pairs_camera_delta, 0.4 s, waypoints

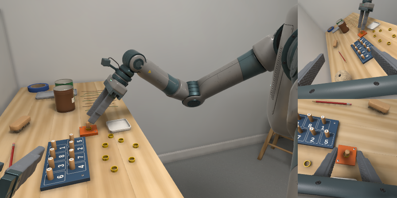R -212 65 788, -61 79 7, -34 -34 88, 52. L -242 67 326, -20 -1 98, 92 34 19, 128. Camera 406, 1 -94 -35

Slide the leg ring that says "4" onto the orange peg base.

R: position x=+55 y=-65 z=-2 rotation rx=-0.9 ry=-1.0 rz=+2.0 grip=+23 | L: position x=+0 y=+0 z=+0 rotation rx=+0.0 ry=+0.0 rz=+0.1
